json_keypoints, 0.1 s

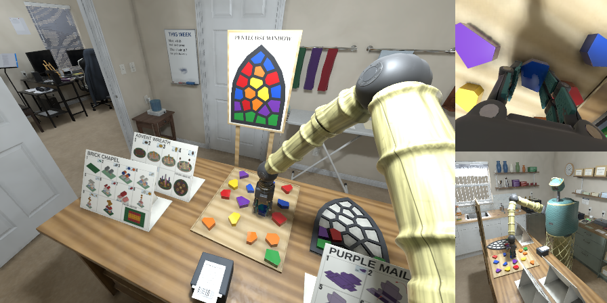R 739 -169 898, 0 0 -100, -31 -95 0, 45. Base. Head 0 33. Camera 139 -1 1626, 83 0 -55, 0 -100 0
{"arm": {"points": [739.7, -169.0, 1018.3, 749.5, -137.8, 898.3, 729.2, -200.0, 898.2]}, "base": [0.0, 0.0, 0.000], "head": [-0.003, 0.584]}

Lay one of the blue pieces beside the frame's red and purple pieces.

{"arm": {"points": [739.5, -169.4, 1035.3, 747.8, -143.2, 915.4, 730.9, -195.2, 915.3]}, "base": [0.0, 0.1, 0.000], "head": [-0.001, 0.584]}
